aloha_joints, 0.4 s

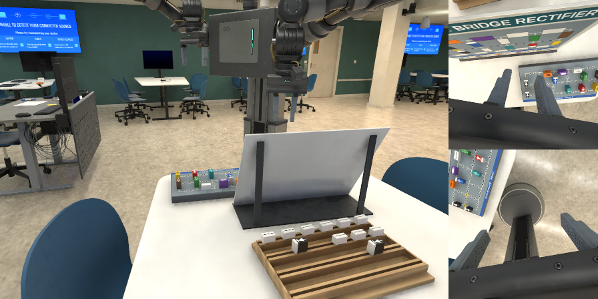R joints 119 15 -80 143 -76 31 -135, 300 -99 455, 0 0 -100, 0 -100 0, 110. L joints 115 60 -121 124 -75 6 3, 413 397 311, -1 -1 -100, 54 -84 1, 36. Torso joints 831. Base. Camera 1126 782 479, -72 -62 -32, -65 76 0
[2.009, 1.052, -2.116, 2.160, -1.315, 0.107, 0.060, 0.33, 2.082, 0.254, -1.388, 2.499, -1.321, 0.534, -2.351, 1.00, 0.831, 0.000, 0.000, 0.000]

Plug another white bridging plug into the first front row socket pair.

[2.167, 1.074, -2.254, 1.834, -1.363, 0.231, -0.477, 0.33, 2.082, 0.254, -1.389, 2.498, -1.321, 0.533, -2.352, 1.00, 0.831, 0.000, 0.000, 0.000]
